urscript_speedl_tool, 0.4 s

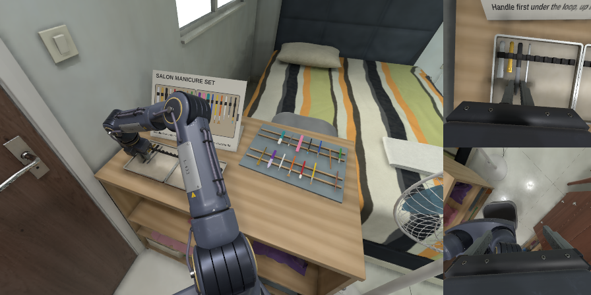R 350 337 -218, 0 100 0, 39 0 -92, 110. L -319 632 595, 9 97 24, 93 0 -36, 13. Base. Head 67 44. Camera 659, 0 70 71, 100 0 0

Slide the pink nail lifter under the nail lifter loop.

speedl(in_tool([0.000, 0.000, 0.000, 0.00, 0.00, 0.00]), a=5) # right
rq_move(0) # right
speedl(in_tool([0.027, 0.099, -0.039, -0.01, -0.02, 0.02]), a=5) # left
rq_move(225) # left
set_base([0.000, 0.000, 0.000])
set_head([0.00, 0.00])
